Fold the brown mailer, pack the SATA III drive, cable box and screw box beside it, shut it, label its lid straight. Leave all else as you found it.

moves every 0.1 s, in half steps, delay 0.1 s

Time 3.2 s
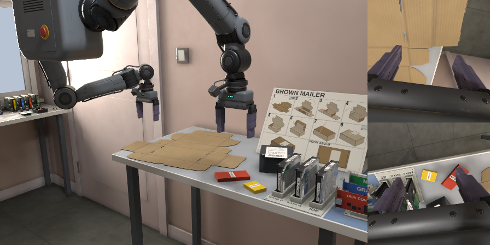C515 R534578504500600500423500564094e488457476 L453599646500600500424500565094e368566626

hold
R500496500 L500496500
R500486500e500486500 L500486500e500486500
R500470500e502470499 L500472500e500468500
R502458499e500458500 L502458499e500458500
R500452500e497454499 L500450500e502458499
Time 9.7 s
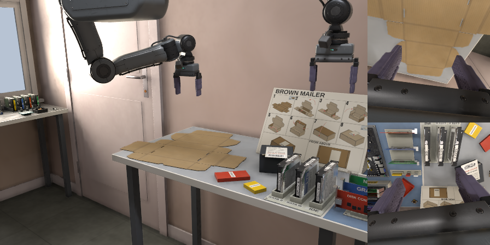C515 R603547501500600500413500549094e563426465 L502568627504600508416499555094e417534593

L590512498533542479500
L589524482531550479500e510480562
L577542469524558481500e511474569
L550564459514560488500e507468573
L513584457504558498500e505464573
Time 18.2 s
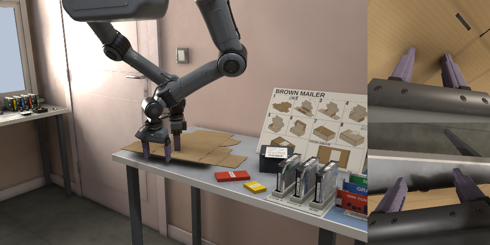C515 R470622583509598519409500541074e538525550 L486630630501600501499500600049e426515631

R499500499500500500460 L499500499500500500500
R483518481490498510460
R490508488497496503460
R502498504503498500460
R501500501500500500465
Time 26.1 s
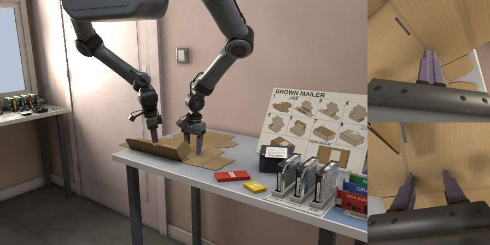C515 R504628614496600502415496552050e544511568 L455626644512598515483487598000e387509643

R508504521496500490500 L408500481511486491500
R504512507 L413502469512486490500
R503516497 L425504448511486488500e433490480
R500516494 L438504432511486488500e451498478
R500518497 L457502423511486488500e471512472
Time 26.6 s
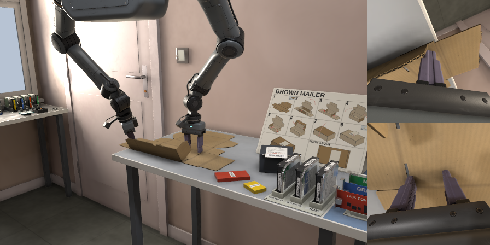C515 R505630617500600500415500552050e539512571 L433626632518594527468480593000e366506638

R503522497 L473502416511486488500e491526469
R504524496 L508506419507490493500e521540473
R504526493 L551508432503494497500e545546476
L570502476496492496500
L556502520486486495500
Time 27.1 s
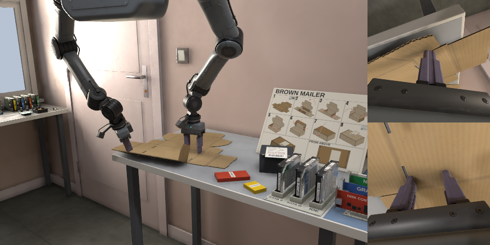C515 R505630618500600500414500551050e538512571 L436626616521592534459477588000e369513633

L535500550480482498500
L532496550477480498500
L536494540474478495500
L537496530472476495500
L547494514470476496500e530510504
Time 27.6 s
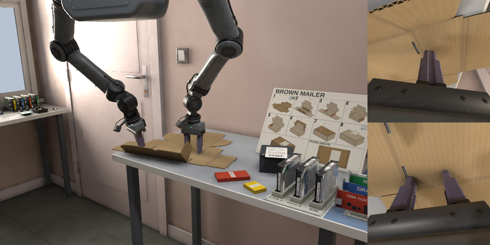C515 R505630618500600500414500551050e538512571 L448625627520596519442496581000e369514632

L554494502472478495500e538514503
L558498486473478494500e540520496
L553504470472476495500e539522488
L549510461470478496500
L540514455470478499500
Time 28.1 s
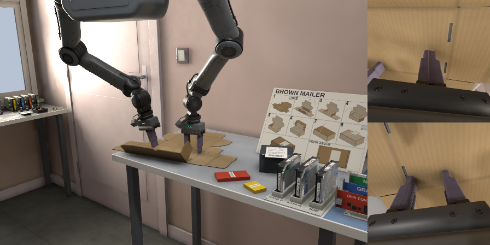C515 R505630618500600500414500552050e538512571 L463625625523597497426520564000e378519631

L526514458479484499500
L512510467489492497500
L501508476493494499500
L499508477494496497500
L498506482496498499500
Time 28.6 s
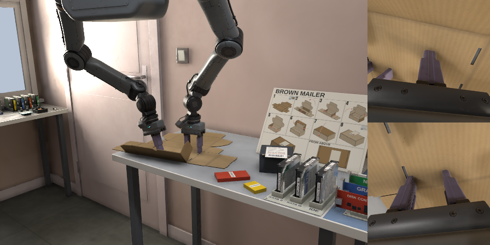C515 R505630618500600500414500552050e538512571 L468628616526595485419530551000e384523626

hold
hold
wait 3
L496502499
L494502497
hold
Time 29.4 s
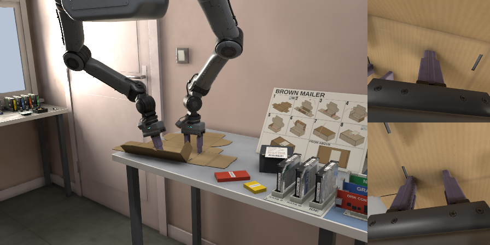C515 R505630618500600500414500552050e538512571 L468629614526595484419531550000e384524625

hold
R504504490 L488498533503498503500
R507486490 L477496567506498508500
R524482498500500503500 L478496581506498511500
R547488503503498506500 L481496581504498510540
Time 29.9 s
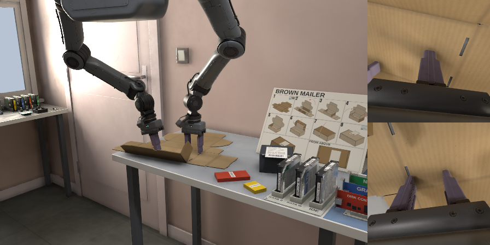C515 R505628616500600500415500552050e540512570 L464629623522597487418526550000e384522627

R558498497503498506500 L479498580504498510540e515480528
R555500497503498506500 L478498578506498511540e518480528
R554498502503498506500 L476496580507498510540e518482525
R555498500504498504500 L476498580507498510540
R555500497504498504500 L475498578506498511531
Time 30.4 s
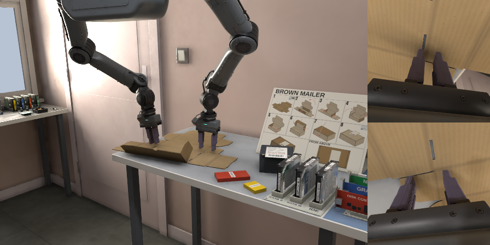C515 R521627616495600502414494550050e550508566 L458627646514599493415516550026e388517634

R551502496502498504500e524488492 L480498573504498510500
R531506499500498503500e507492501 L490506546503498506500
R507512504 L497514514
R496518499 L500516497501500501500
R496518499 L501516496
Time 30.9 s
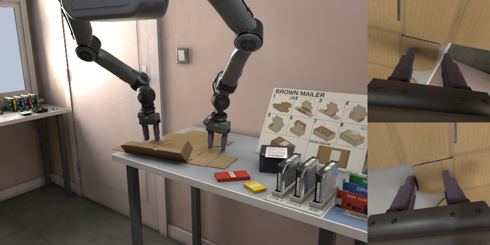C515 R529629616492600504413491549050e554507564 L455629659508600495413509549050e394515638

R492510506 L510510496
R486504509 L514504491
R482504510 L518504490
R482502510 L520502488
R486496506 L515496490
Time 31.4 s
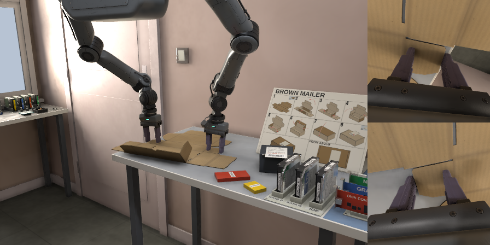C515 R528630617494600503413493549051e551508565 L456630658505600497413506549051e397516637

R489486506 L515486490
R486476509 L517474491497500494500
R482470510504500507500 L518470493497500492500
R476466513506500511500 L522468488496500490500
R473464513507498513500 L527466484493500487500
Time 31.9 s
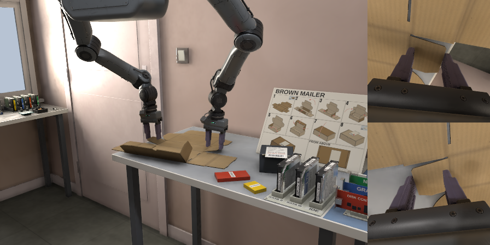C515 R527624618492600504413491549051e555505563 L457624657508600496413509548051e392515638

R466462518510498518500 L535462481490502482500
R458464521513500524500e527488484 L539464476487502476500
R450468524516500529500 L546468469484500471500
R443472528518498534500 L553474465482500466500
R437486528519498535500 L556486462481500465500
